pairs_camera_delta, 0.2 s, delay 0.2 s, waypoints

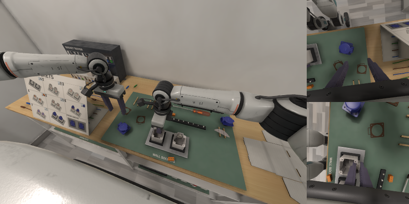R 33 144 531, 0 69 73, 31 -69 65, 12. L -191 43 543, 0 68 74, -95 -22 20, 68. Base. Camera 545, 0 -68 -74

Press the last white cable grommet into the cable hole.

R: position x=+0 y=+1 z=+1 rotation rx=+1.0 ry=+0.2 rz=-0.1 grip=-12 | L: position x=+0 y=+0 z=+1 rotation rx=+0.0 ry=+0.0 rz=-0.3 | base forward=+0 left=+0 turn_left=+0.0
